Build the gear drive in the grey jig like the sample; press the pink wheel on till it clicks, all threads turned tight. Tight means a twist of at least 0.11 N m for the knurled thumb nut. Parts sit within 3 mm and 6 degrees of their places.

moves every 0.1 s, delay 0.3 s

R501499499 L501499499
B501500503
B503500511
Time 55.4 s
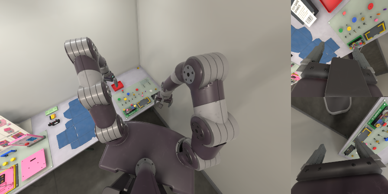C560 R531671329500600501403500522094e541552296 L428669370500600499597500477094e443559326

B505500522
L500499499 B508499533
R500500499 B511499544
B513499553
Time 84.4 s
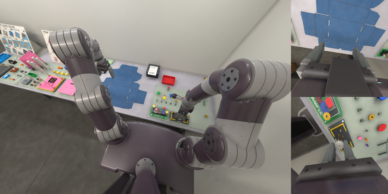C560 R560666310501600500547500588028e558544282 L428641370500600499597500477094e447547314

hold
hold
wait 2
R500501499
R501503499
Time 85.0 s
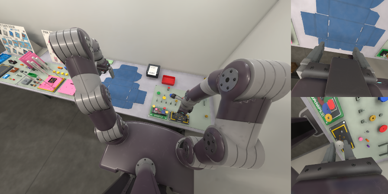C560 R559666309500600500548500588028e557544281 L428641370500600499597500477094e447547314

R501505499
R501505499
R500505499
R501505499
R501505499
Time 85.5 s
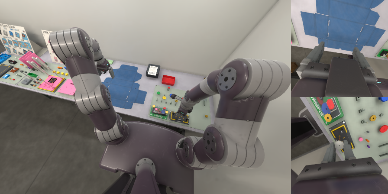C560 R559667310500600500548500588028e558545283 L428641370500600499597500477094e447547314

R501505499
R501505499
R501505500
R501505500
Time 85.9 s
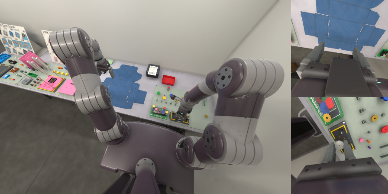C560 R559670310500600500548500588028e558547286 L428641370500600499597500477094e447547314

R500505499
R500505499
R501505499
R501505499
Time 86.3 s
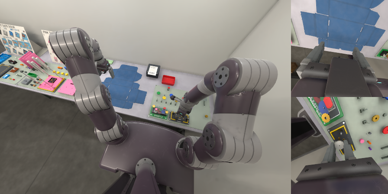C560 R560672310500600500548500588028e558548288 L428641370500600499597500477094e447547314

R501505499
R500505499
R500505499
R500505499
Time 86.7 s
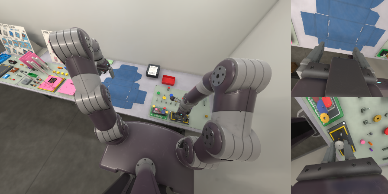C560 R560675310500600500548500588028e558550290 L428641370500600499597500477094e447547314

R500505499
R500505499
R500505499
R500505499
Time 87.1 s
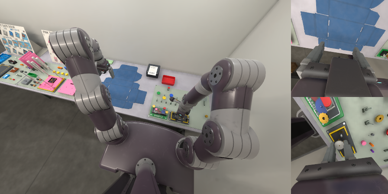C560 R560677310500600500548500588028e558552292 L428641370500600499597500477094e447547314

R501505499
R501505499
R500505499
R500505499
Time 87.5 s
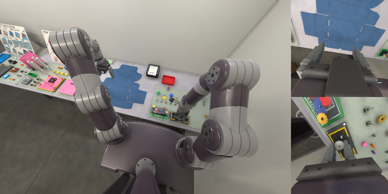C560 R559679310500600500548500588028e559554294 L428641370500600499597500477094e447547314

R501505499
R501505499
R500505499
R500506499
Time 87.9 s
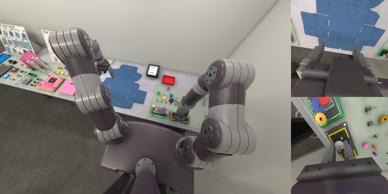C560 R559682310500600500547500588028e559555295 L428641370500600499597500477094e447547314

R501505499
R501505499
R500505499
R500504500
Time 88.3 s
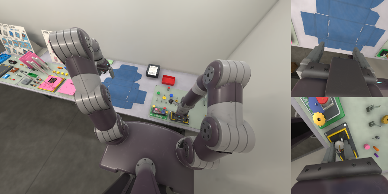C560 R559684310500600500548500588028e559557297 L428641370500600499597500477094e447547314

hold
R501499499
hold
hold
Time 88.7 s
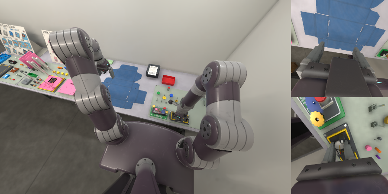C560 R559686310500600500548500588028e559559299 L428641370500600499597500477094e447547314

hold
hold
hold
R500500500500500500510
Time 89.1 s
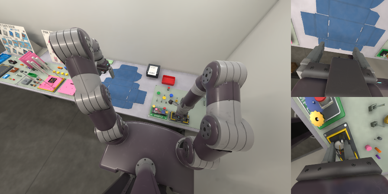C560 R560686309500600500548500588028e559559298 L428641370500600499597500477094e447547314

hold
hold
R501499499
hold
hold
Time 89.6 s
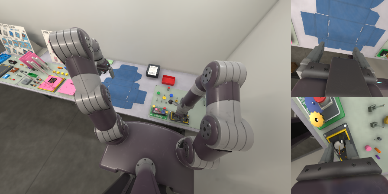C560 R559686310500600500548500588038e559559299 L428641370500600499597500477094e447547314

R500493499
R500484498
R500471498
R501462499
R504465502
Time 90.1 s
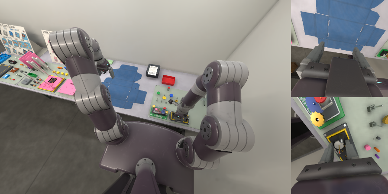C560 R559683309500600500548500588038e559557296 L427641370500600499597500477094e447547314

R509476506
R521488516
R533497526
R542507532
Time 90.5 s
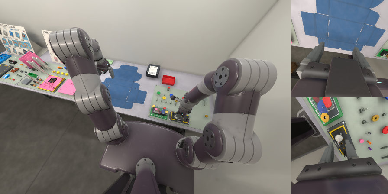C560 R561670311500600500548500588038e559547286 L428641370500600499597499477094e447547315

R544515532
R542524531
R535529526
R523523516
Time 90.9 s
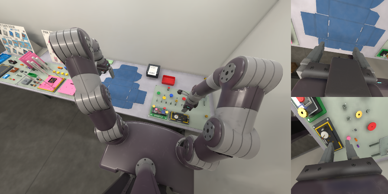C560 R574671322500600499548501588038e565549290 L428641370500600499597500477094e447547314

R511513507
hold
R501501500501500500500
hold
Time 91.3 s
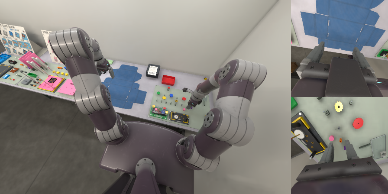C560 R586681331500600499548501588038e574560300 L427641370500600499597500477094e447547314

R500500499
hold
hold
hold
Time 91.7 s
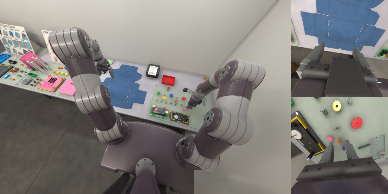C560 R586682331500600500548500588038e575562301 L427641370500600499597500477094e447547314

R500504499501499500482
R501509499
R501512499
R500511499
R500507499
